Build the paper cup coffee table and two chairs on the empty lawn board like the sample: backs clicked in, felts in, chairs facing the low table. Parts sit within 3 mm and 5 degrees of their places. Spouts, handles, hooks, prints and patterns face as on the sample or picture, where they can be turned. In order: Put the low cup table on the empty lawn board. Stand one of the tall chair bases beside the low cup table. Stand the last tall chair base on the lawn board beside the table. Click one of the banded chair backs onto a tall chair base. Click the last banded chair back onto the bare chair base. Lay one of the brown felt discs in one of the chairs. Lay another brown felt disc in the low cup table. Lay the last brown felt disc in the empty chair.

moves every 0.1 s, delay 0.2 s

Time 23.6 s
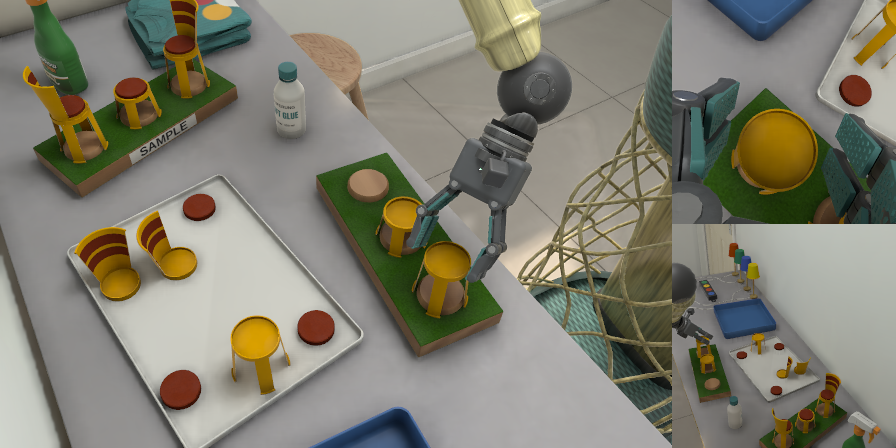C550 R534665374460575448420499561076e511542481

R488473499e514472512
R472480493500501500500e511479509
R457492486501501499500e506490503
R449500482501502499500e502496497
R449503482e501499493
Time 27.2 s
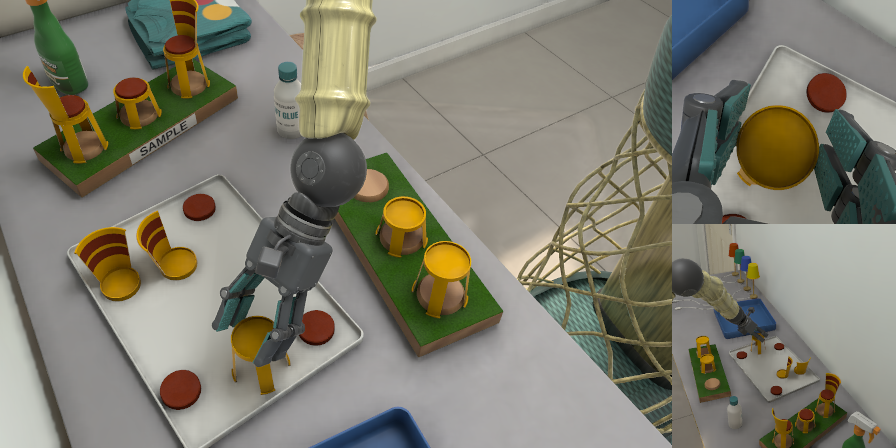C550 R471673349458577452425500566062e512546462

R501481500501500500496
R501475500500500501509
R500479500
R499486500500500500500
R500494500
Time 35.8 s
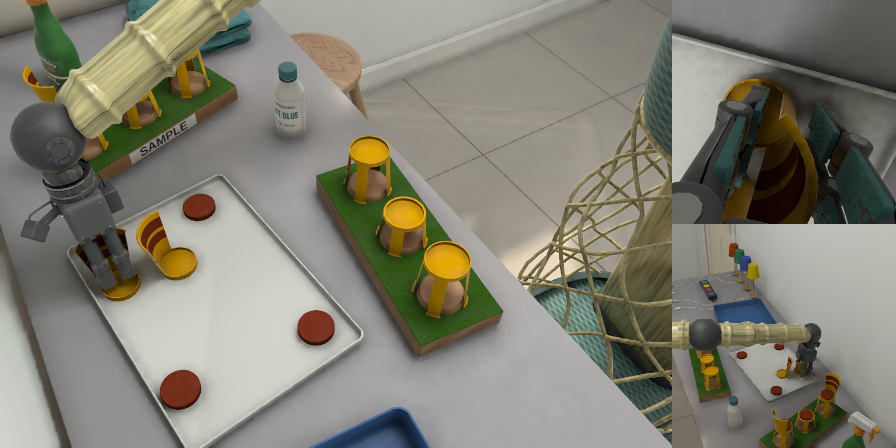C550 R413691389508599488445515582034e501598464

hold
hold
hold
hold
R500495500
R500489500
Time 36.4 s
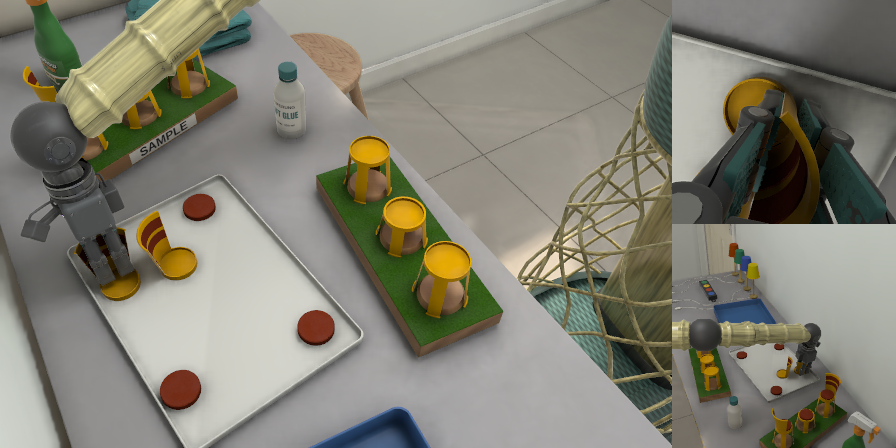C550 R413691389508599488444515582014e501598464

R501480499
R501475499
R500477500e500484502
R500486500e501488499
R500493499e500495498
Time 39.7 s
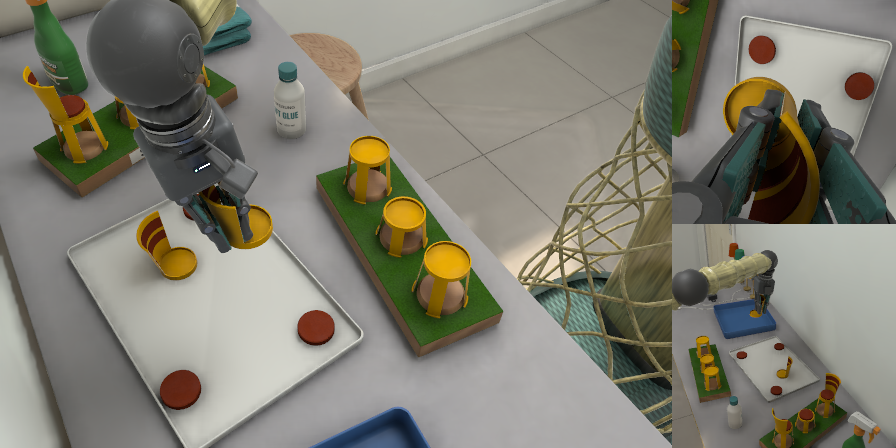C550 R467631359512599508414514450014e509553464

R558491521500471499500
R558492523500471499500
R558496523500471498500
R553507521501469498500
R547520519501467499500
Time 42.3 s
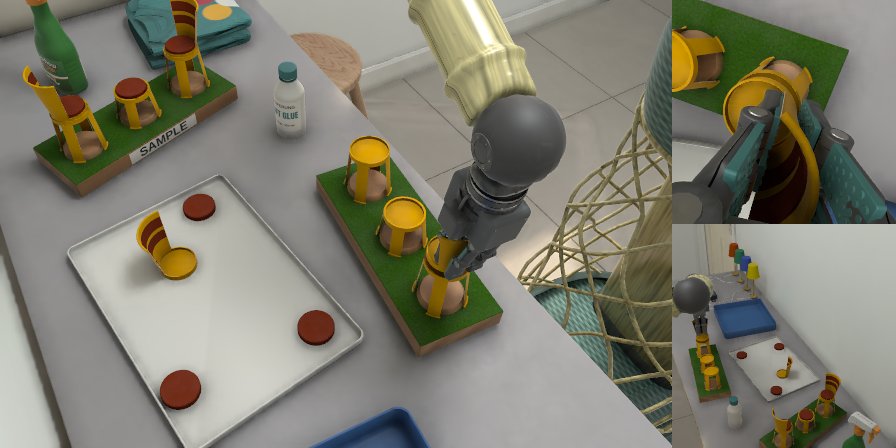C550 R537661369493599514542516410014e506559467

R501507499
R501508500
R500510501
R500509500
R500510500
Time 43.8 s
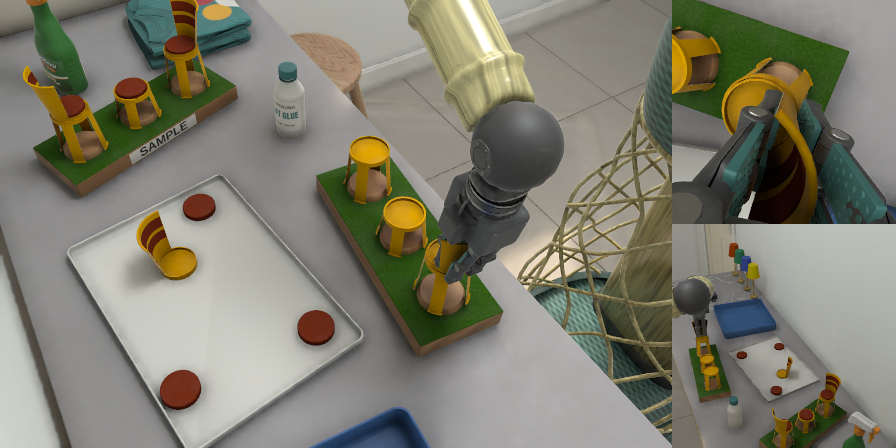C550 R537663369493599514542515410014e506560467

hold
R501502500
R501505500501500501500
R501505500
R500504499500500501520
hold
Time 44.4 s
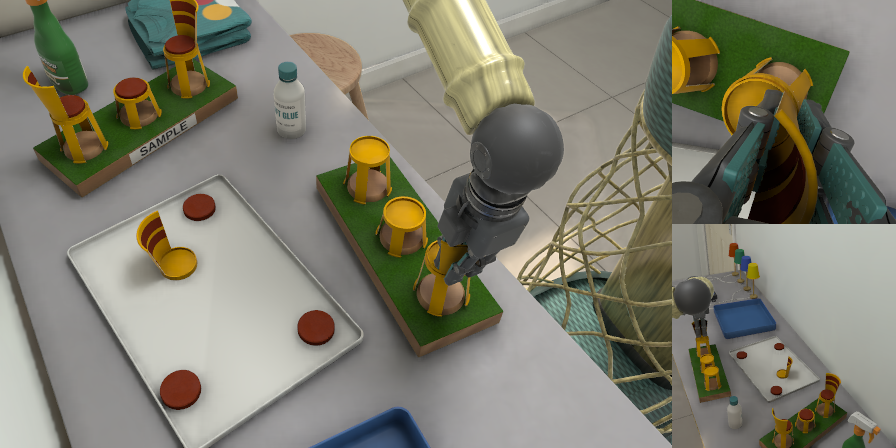C550 R537664369492599514542516411014e506561466

hold
hold
R501499500
R501493499
R502485498
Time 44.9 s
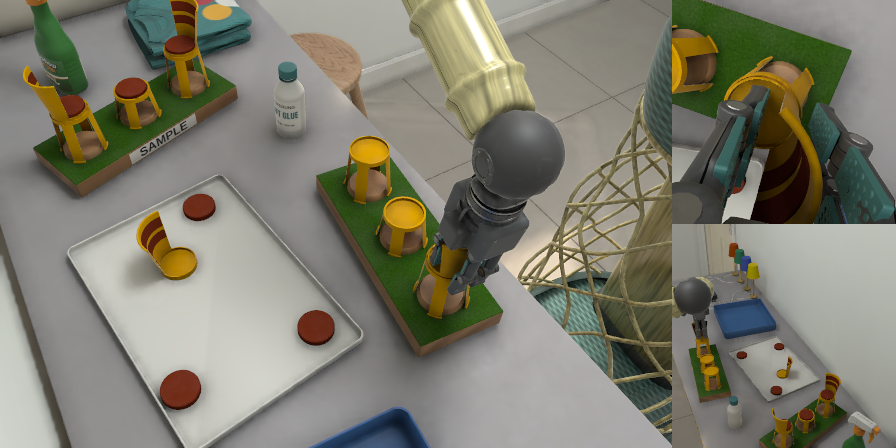C550 R537665369492599514542516411034e506561465

R503470496
R503457494
R502446493500503500500
R499441493500509499500
R487444496501518499500
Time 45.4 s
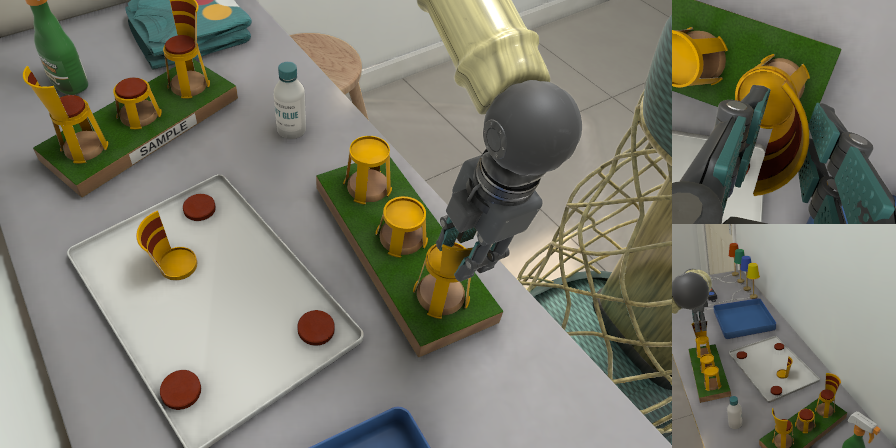C550 R538655368492599514542516410034e508554466

R473453498501525500500
R457475498500527500500
R444498498500526500500
R436511499500526500500
R436513500500525500500
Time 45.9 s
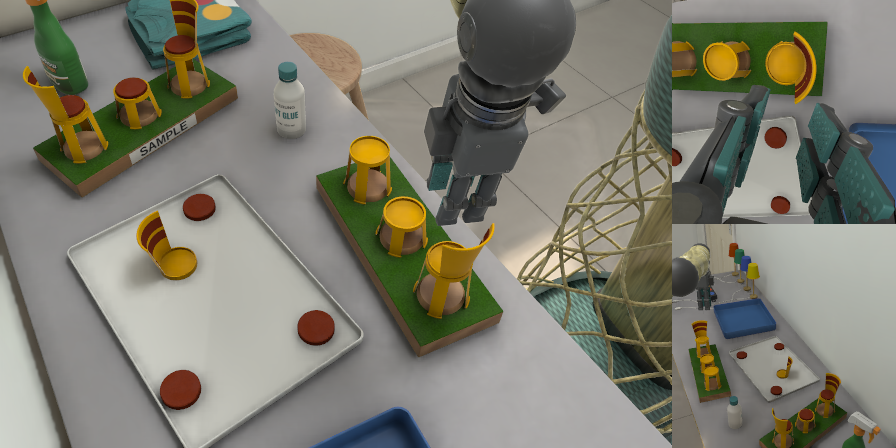C550 R530627366496599516514516402034e512542472

R438513501500524501500
R438513502500525501500
R438514506500525501500
R438515510500525501500
R439516516500525501500
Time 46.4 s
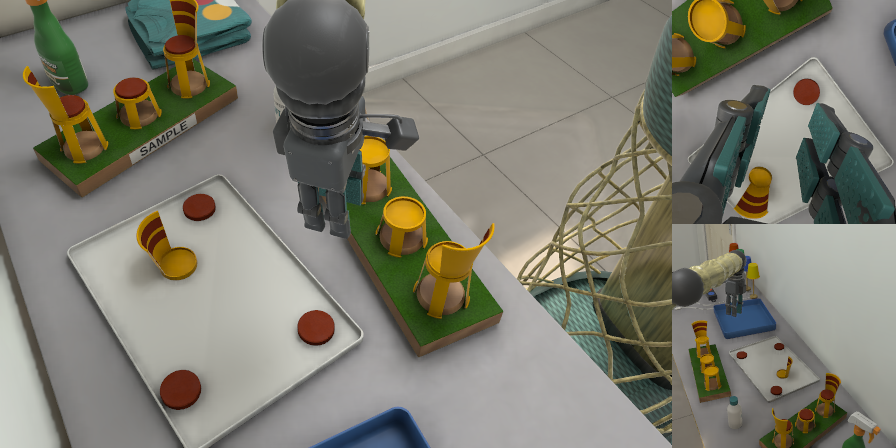C550 R496632366505599515467516407034e508550473

R441515520499524501500
R443516524499524502500
R444517528500525502500
R445517529500525501500
R446519528500525501500
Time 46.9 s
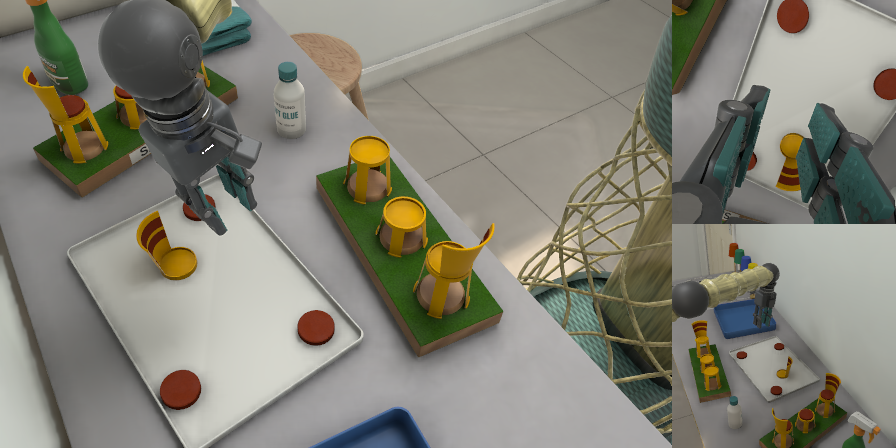C550 R460640375512599510425516435034e505559475

R450527526500526501500
R456536523500527501500
R468542518501525501500
R480543511501521501500
R491534505500515501500
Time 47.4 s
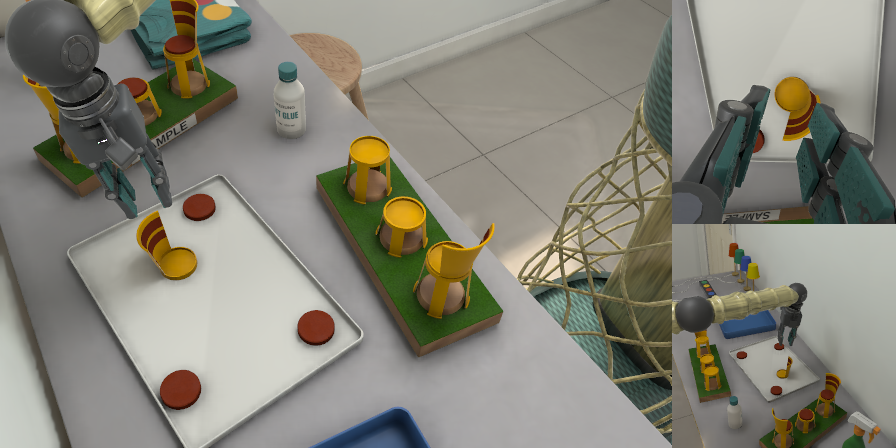C550 R433653390515599503404516478034e502572476

R497522502500509502500
R500510501
hold
hold
R502506501
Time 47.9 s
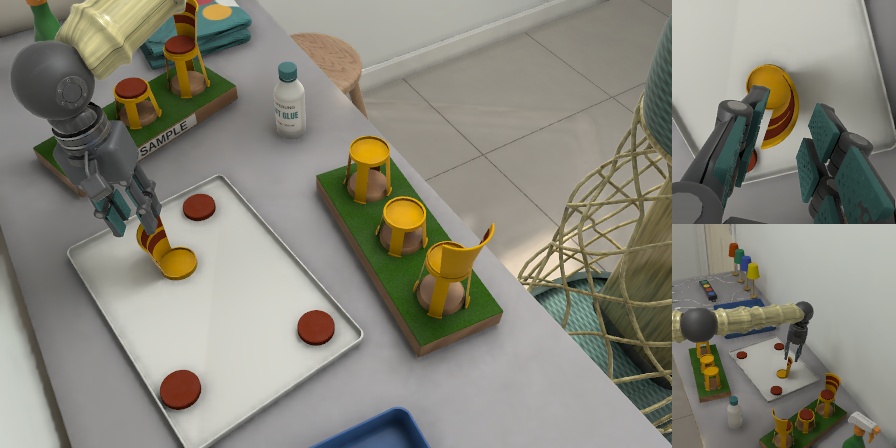C550 R427668393515599500401515502034e500580476

R503514502
R504527502
R505537501
R506541500
R506536499
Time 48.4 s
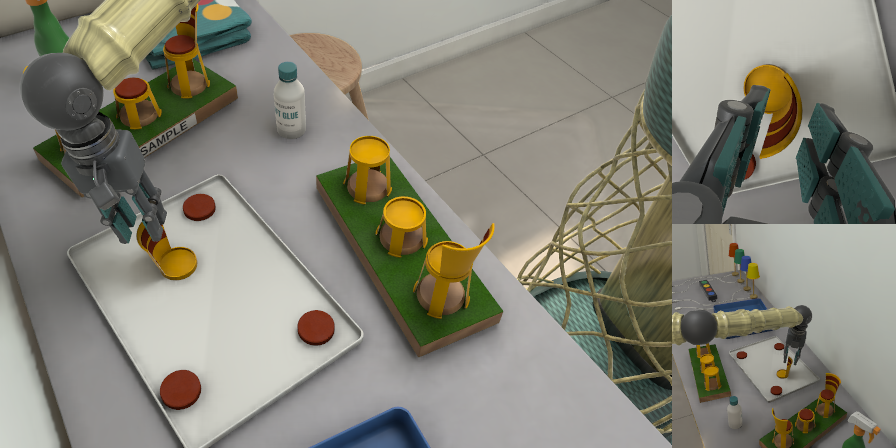C550 R428674394514599500401514502034e500583477

R505526499
R503515500
R502507500
hold
hold
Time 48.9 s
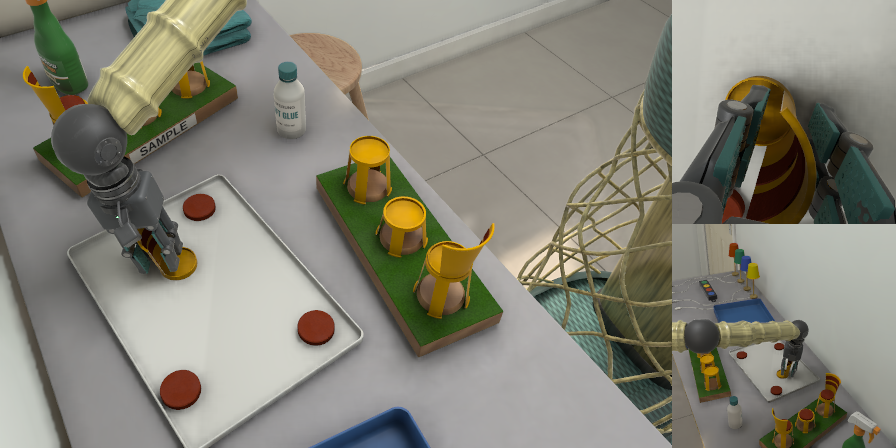C550 R430691394514599500401514502034e499592476

R500499500500500500478
hold
hold
hold
R501499499
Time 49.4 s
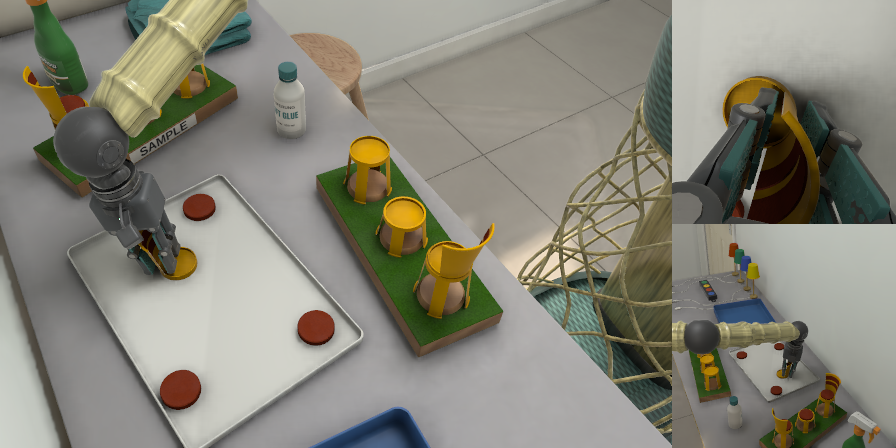C550 R430691394514599500401514502014e499592476

R501495499
R500489500
R500480500
R501475500
R501478500
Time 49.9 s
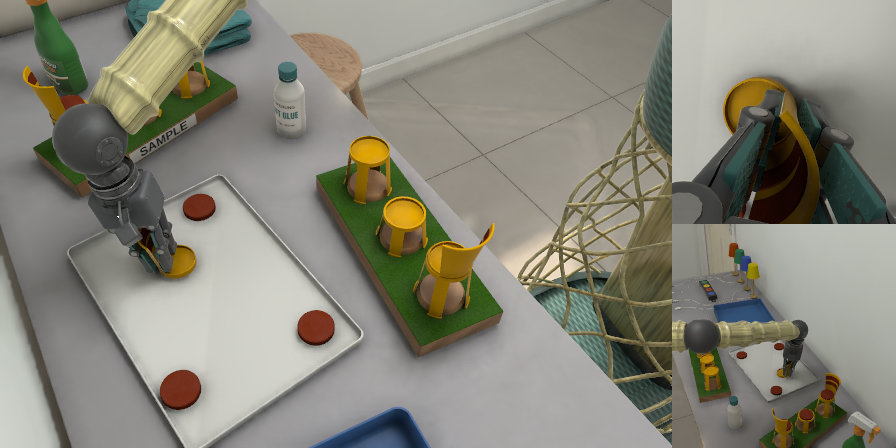C550 R430690394514599500401514502014e499591476

R500485500
R500494499
hold
hold
hold
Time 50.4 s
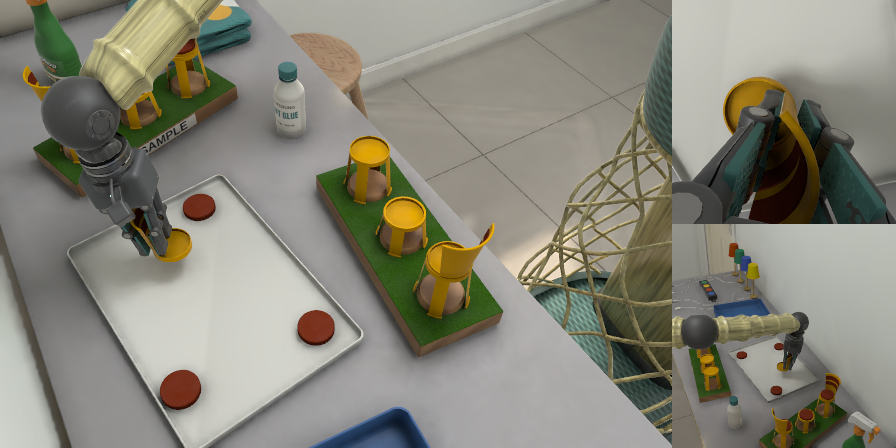C550 R430680394514599500401514502014e499586478

R505496503500502500500
R511492506500505500500
R520486512500509500500
R529482517500513500500e503472535
R536481521500516500500e506468542
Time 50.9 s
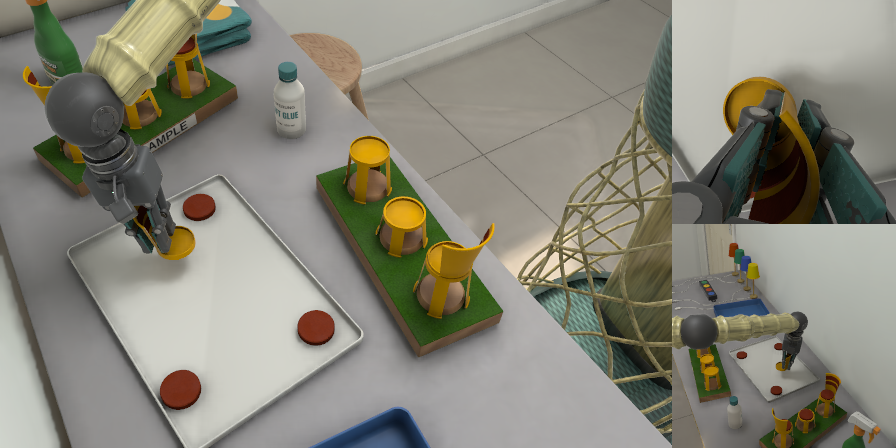C550 R432679395514599500401514504014e500583481

R541482524500518499500e508469545
R543483525500518499500
R544484525500518499500
R544485526500518499500
R544485526500518499500
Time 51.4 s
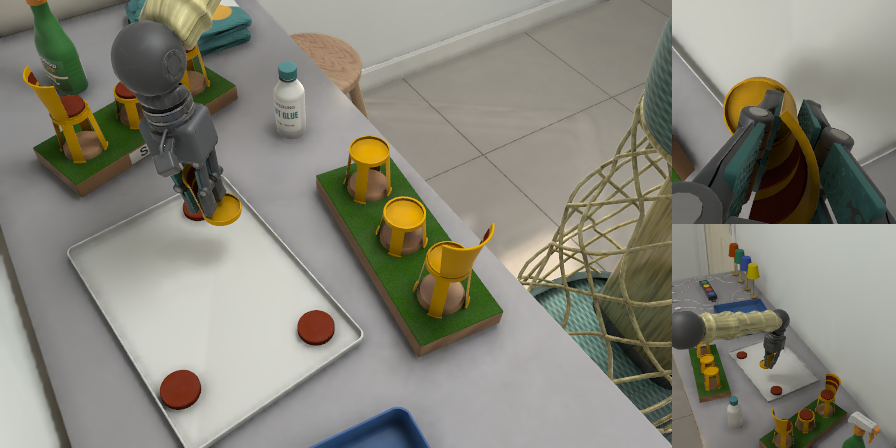C550 R449671405513599495406514531014e503567503

R544486526501518499500
R544486526501518499500
R544487525500519499500
R544487526500519499500
R544488526501518499500
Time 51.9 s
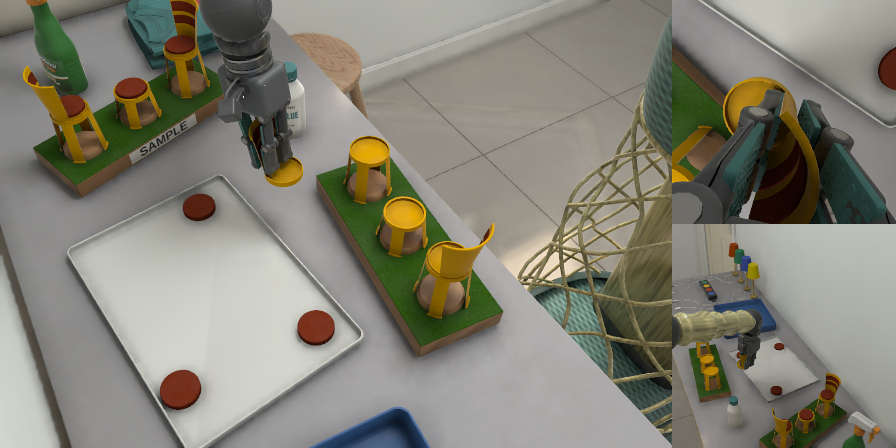C550 R475662420510599491423514563014e512555526

R544489525501517499500
R541493523501517499500
R536497521501515499500
R526500515500511499500
R516501509500506499500
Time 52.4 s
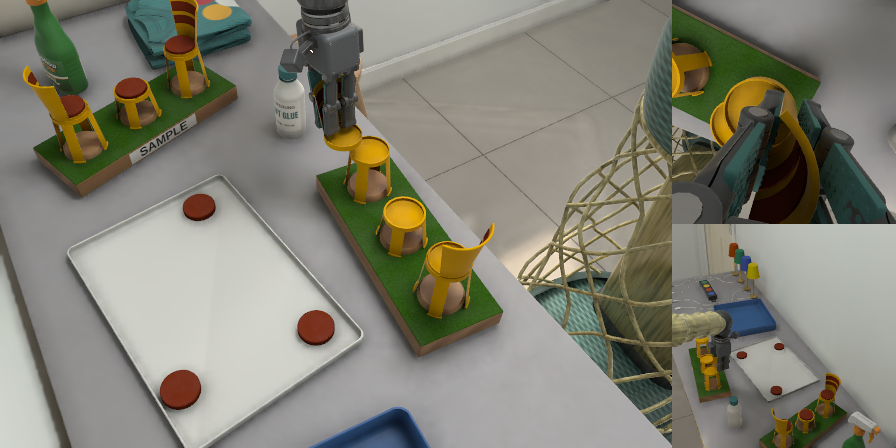C550 R497657432507599487446515583014e523547545

R507501504501503499500
hold
hold
hold
R502502494
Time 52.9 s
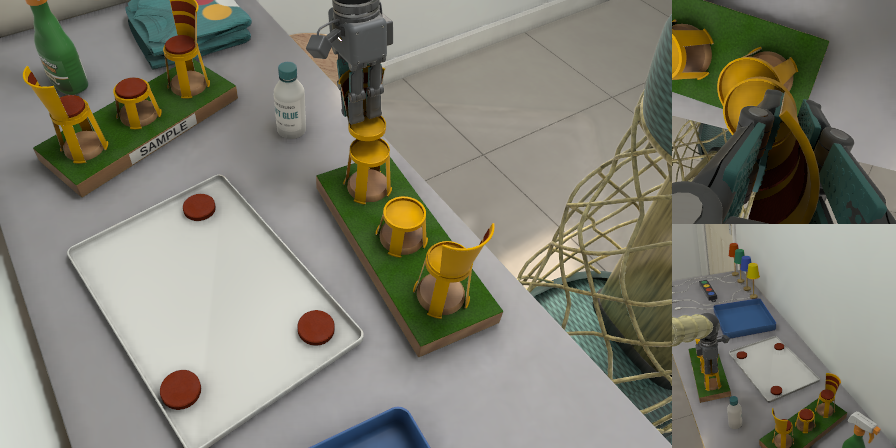C550 R507657438507599487459515590014e527546550

R503505487
R503509486
R502511490499501501500
R501510496
R501507500
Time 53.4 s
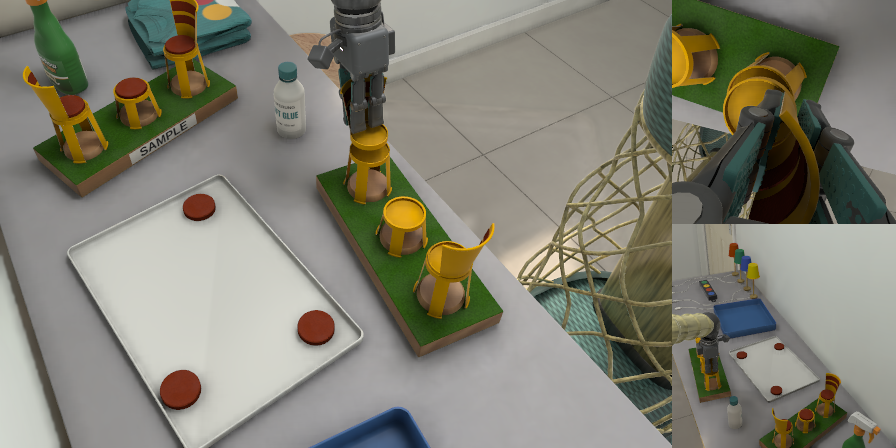C550 R507658435507599487459515590014e525545545

R500506500
R500507499
R501509499
R501510500
R500509500
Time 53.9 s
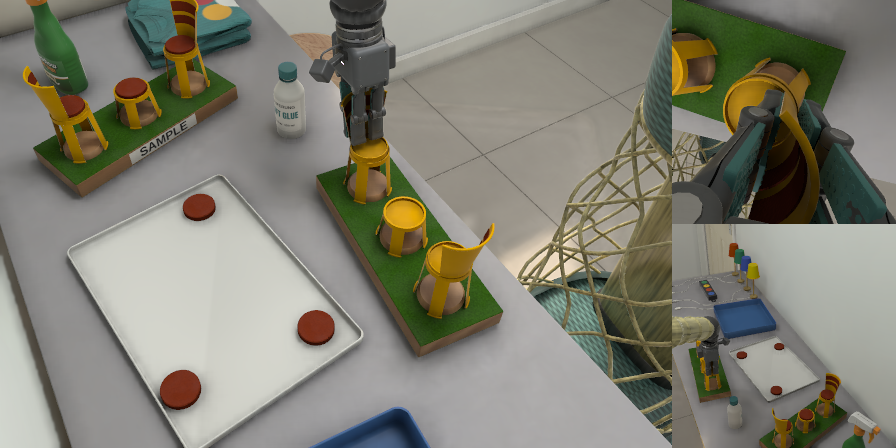C550 R508664433506599486459515590014e523546543

R500509500
R500510500
R500508500
R500503500
R500497500
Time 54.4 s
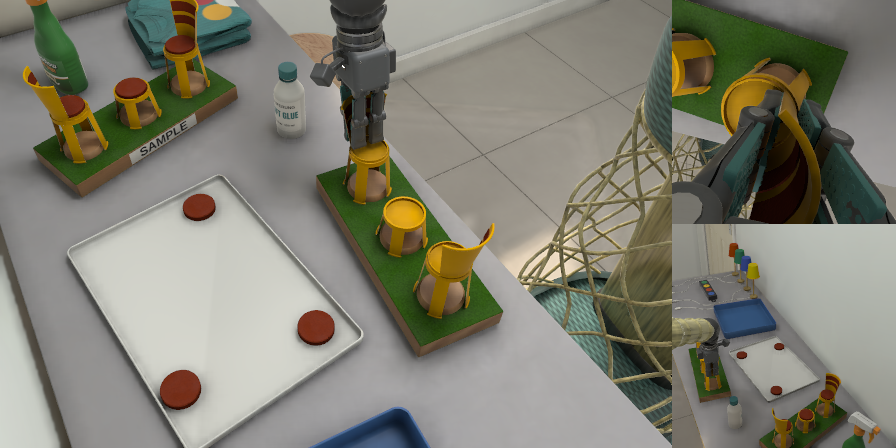C550 R508665433506599485459516590014e522547543

R500494500
R501492500
hold
hold
R500500499
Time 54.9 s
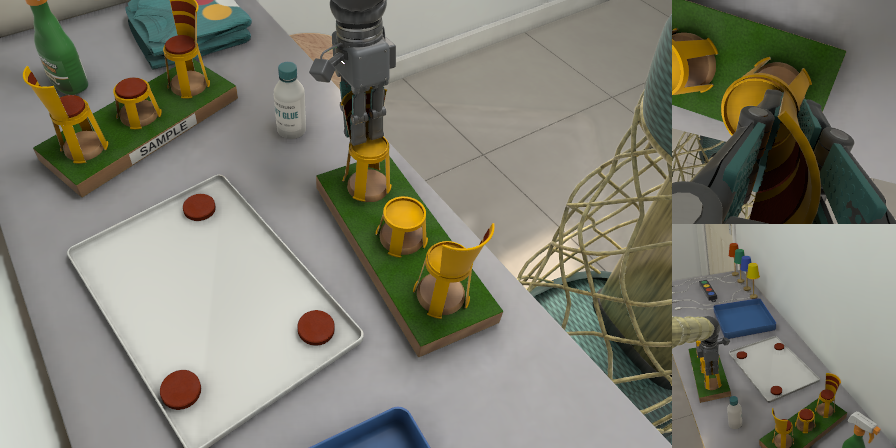C550 R508663433506599486459515590014e523546544

hold
hold
R502502500e499504501
R502505500500499499500
R501506500
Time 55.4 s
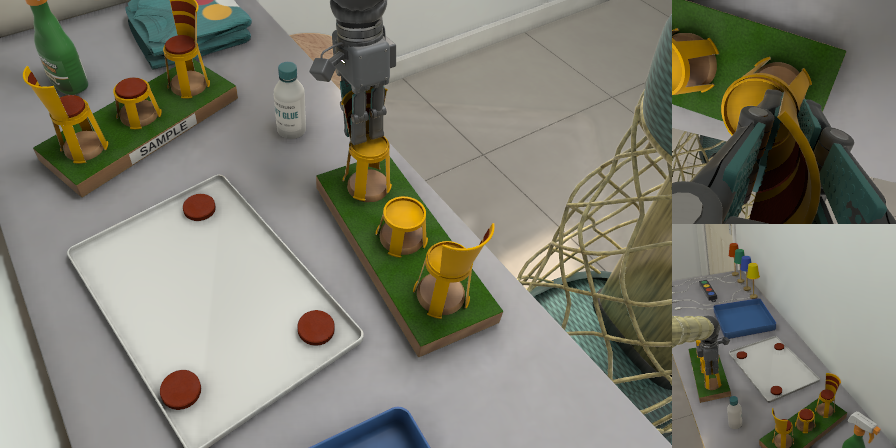C550 R508663433506599486459515590014e523546544

R500504499500500500520
hold
hold
hold
R500499500
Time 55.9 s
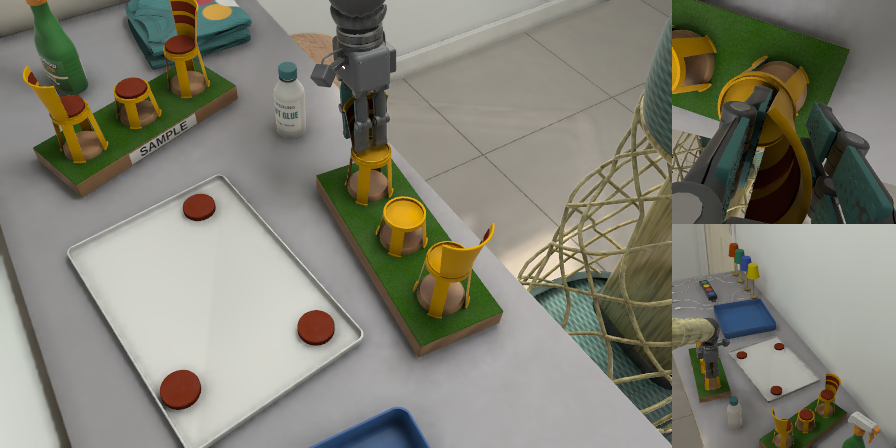C550 R508665433507599486459516590031e522548543

R500494501
R500487501
R499475503
R498464504
R496455504
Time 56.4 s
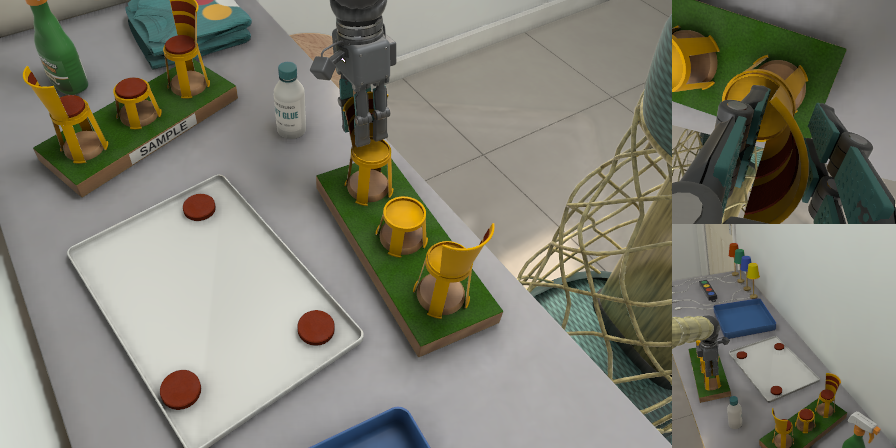C550 R508661434507599486459515590034e524547545

R494452502501500500530
R486455491502502500500
R478463478502503501500
R473483467503504501500
R472501461503504501500
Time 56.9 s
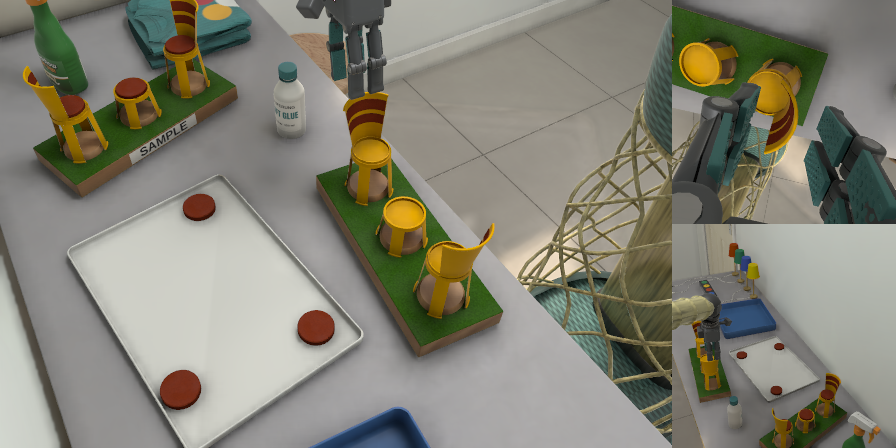C550 R503637433506599487461514591058e530539550

R472513459502504501500
R473517459501504501500
R477521459502504501500
R482523457502504501500
R487525455501504502500
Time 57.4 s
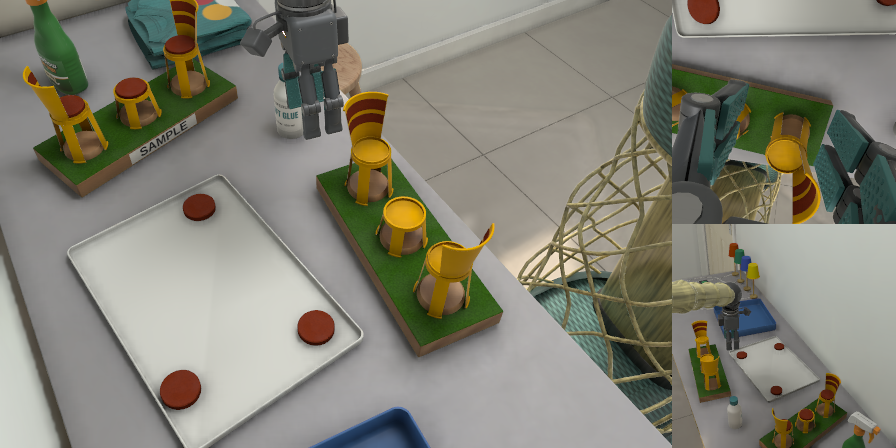C550 R488640412504600491467510594064e521534525

R492527455501504502500
R498529457502504501500
R501531457502504501500
R503533459502504502500
R504536462502503502500
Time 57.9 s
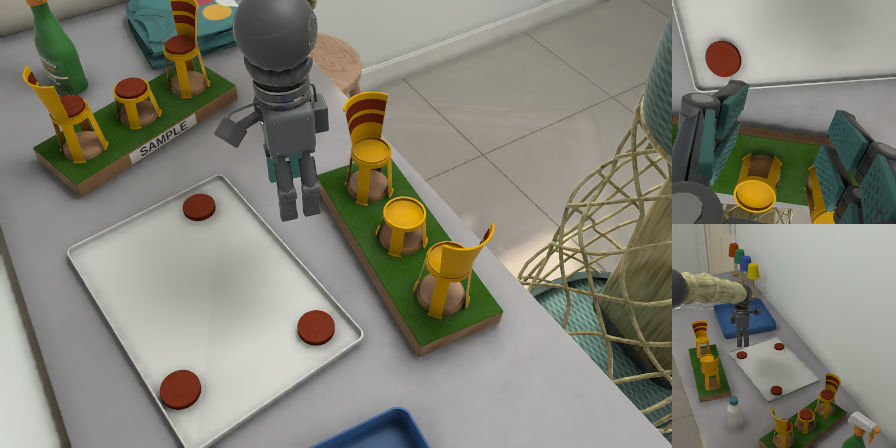C550 R483654389503600495474505596064e513539496

R505539465501503501500
R505541469501504501500
R505540474501504501500
R505536479501503501500
R504527487501502501500
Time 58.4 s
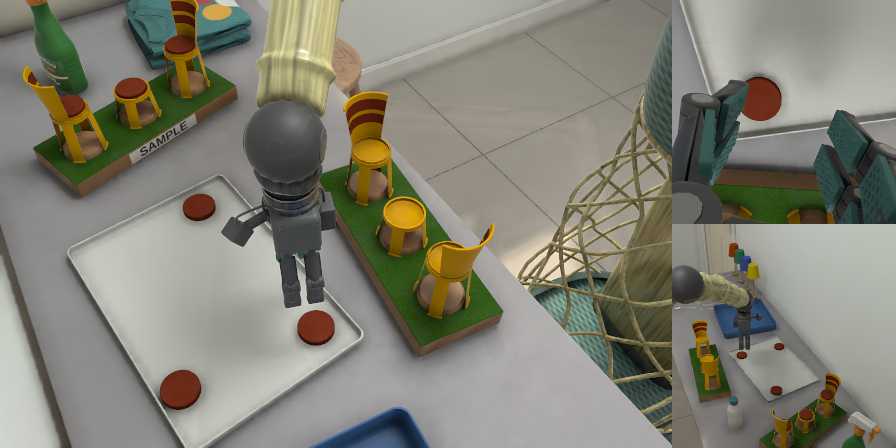C550 R485674370501600499481501598064e509549470

R503517493
R502507497
hold
hold
hold
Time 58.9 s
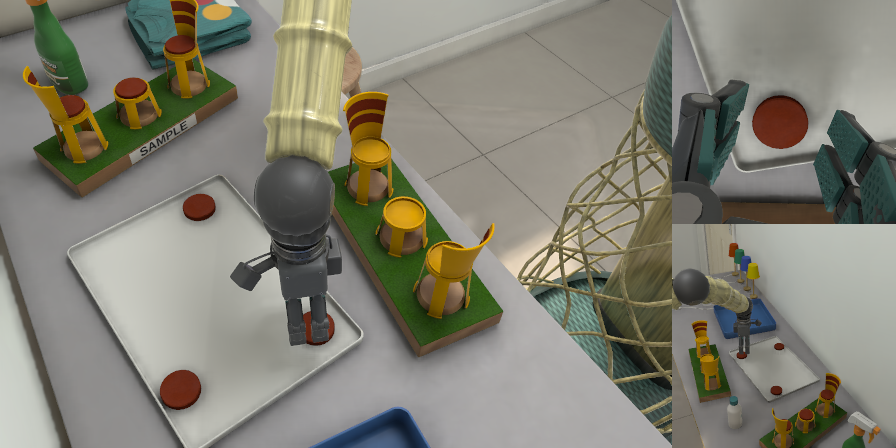C550 R487684364500600500483500599064e509556459

hold
R499500501
hold
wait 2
R500504500500501500493
R500509500
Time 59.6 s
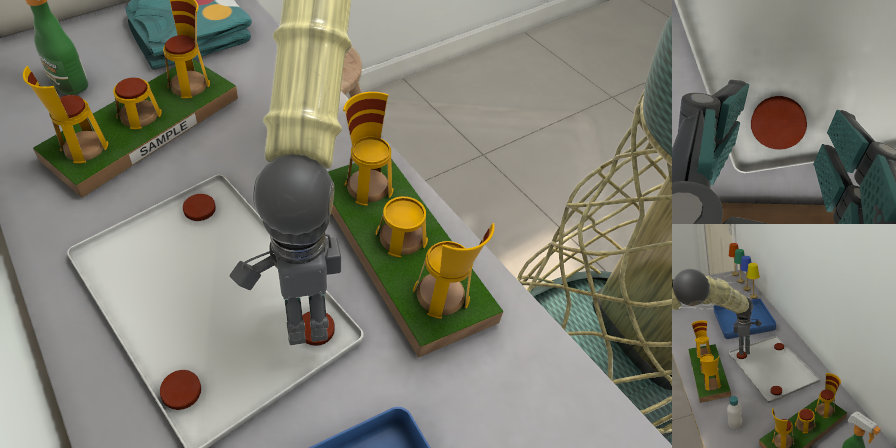C550 R486684364500600500483500599064e509556459

R500515500
R500518500
R500516500
R500511499
R501507499
